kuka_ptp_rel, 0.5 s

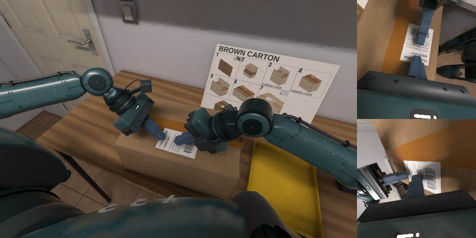R joints 61 20 -75 110 75 -56 -102, 351 127 166, -5 73 -68, 5 -68 -73, 0. L joints 35 76 -44 128 104 -59 -46, 347 186 166, 7 -66 -75, -100 -9 -2, 0. Torso joints 481. Base. Head 22 47. Camera 101 30 539, 63 25 -73, 37 -93 0

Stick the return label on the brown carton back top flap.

R: PTP_REL {A1 -0.80, A2 5.58, A3 1.22, A4 3.09, A5 2.63, A6 0.01, A7 -3.00}
L: PTP_REL {A1 -0.04, A2 0.06, A3 0.01, A4 -0.03, A5 0.08, A6 0.04, A7 -0.10}
